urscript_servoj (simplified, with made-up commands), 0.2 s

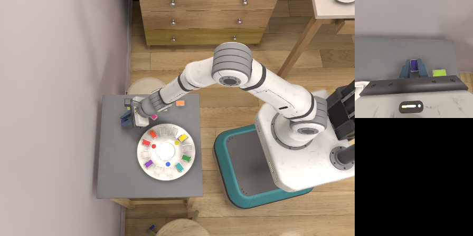R joints 22 42 111 142 19 24, 678 -199 823, 69 -6 -72, -8 -100 0, 19. Torso joints 455. Base. Camera 570 260 2072, -7 -32 -95, -97 24 0
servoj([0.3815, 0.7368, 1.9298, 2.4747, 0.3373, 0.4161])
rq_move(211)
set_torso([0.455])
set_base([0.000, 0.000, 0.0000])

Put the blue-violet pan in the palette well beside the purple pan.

servoj([0.4071, 0.6995, 1.9209, 2.1480, 0.3517, 0.6412])
rq_move(222)
